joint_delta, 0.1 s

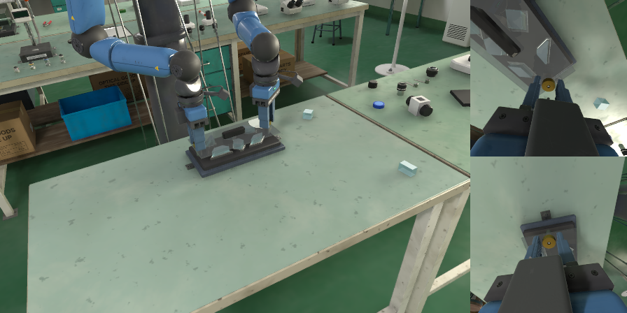R joints -24 -22 112 0 -90 126, 275 -129 74, 0 0 -100, -98 21 0, 33. L joints -27 -14 106 0 -92 -125, 320 91 74, 0 0 -100, -46 89 0, 33. Torso joints 819. Base. Camera 1024 -517 596, -68 46 -57, 60 79 -7

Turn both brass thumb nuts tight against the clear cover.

R500500500500501240500 L500500500499501765500 B500500500
